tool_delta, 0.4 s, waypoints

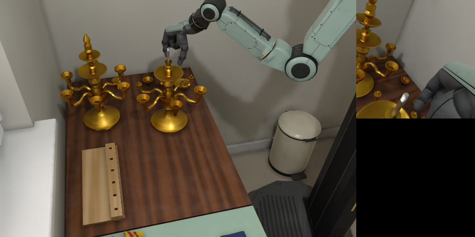R -15 707 1112, -14 99 -10, -68 -2 73, 32, tips 19 20 148, 19 90 150, 8 53 84, -13 48 77. Base. Camera 1009, 0 68 74, 100 0 0

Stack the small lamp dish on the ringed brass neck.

R425538530501501500524t500482500i500517500m500499505r500500503
